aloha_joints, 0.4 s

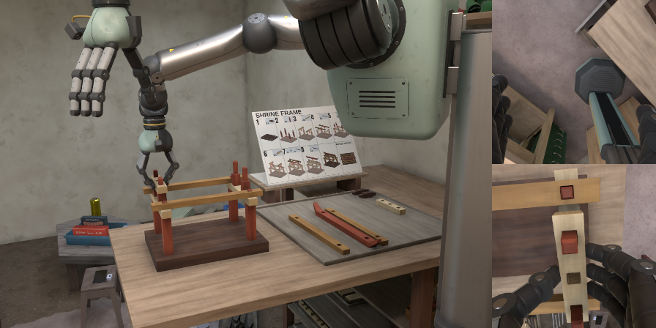R joints 94 -4 -127 41 -65 30 93, 683 -58 218, 2 1 -100, 66 75 2, 21, tips 0 -20 145, 23 18 147, 0 18 146, -23 18 147. L joints -15 137 28 122 -67 41 -121, 429 317 485, 0 0 -100, 0 -100 0, 126, tips 0 76 145, 23 -74 147, 0 -74 147, -23 -74 147. Torso joints 928. Base. Camera -117 880 559, 47 -85 -24, -88 -48 -3
[-0.258, 2.397, 0.496, 2.122, -1.165, 0.708, -2.115, 1.00, 0.000, 0.076, 0.145, 0.023, -0.074, 0.147, 0.000, -0.074, 0.147, -0.023, -0.074, 0.147, 1.649, -0.078, -2.219, 0.721, -1.141, 0.521, 1.620, 0.17, 0.000, -0.020, 0.145, 0.023, 0.018, 0.147, 0.000, 0.018, 0.146, -0.023, 0.018, 0.147, 0.928, 0.000, 0.000, 0.000]

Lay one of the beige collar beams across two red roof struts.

[-0.259, 2.398, 0.496, 2.122, -1.165, 0.708, -2.115, 1.00, 0.000, 0.076, 0.145, 0.023, -0.074, 0.147, 0.000, -0.074, 0.147, -0.023, -0.074, 0.147, 1.648, -0.075, -2.218, 0.725, -1.140, 0.519, 1.620, 0.20, 0.000, -0.023, 0.144, 0.023, 0.021, 0.147, 0.000, 0.021, 0.146, -0.023, 0.021, 0.147, 0.928, 0.000, 0.000, 0.000]
